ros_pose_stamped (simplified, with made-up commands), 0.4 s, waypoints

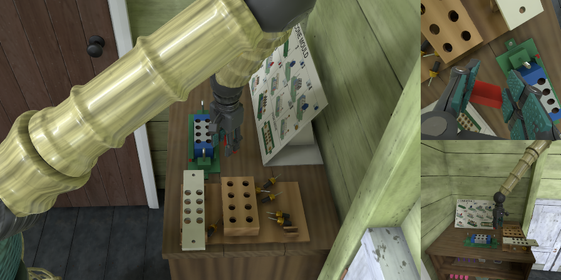R 601 -439 963, 0 -1 -100, 44 90 -1, 43. Base. Camera -162 -662 1852, 63 22 -74, 33 -94 0
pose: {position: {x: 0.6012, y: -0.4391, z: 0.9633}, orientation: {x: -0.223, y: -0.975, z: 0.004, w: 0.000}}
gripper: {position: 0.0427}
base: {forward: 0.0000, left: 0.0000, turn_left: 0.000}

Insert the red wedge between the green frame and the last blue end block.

pose: {position: {x: 0.6017, y: -0.3806, z: 0.9633}, orientation: {x: 0.120, y: -0.993, z: 0.001, w: 0.000}}
gripper: {position: 0.0345}
base: {forward: 0.0001, left: 0.0000, turn_left: 0.000}
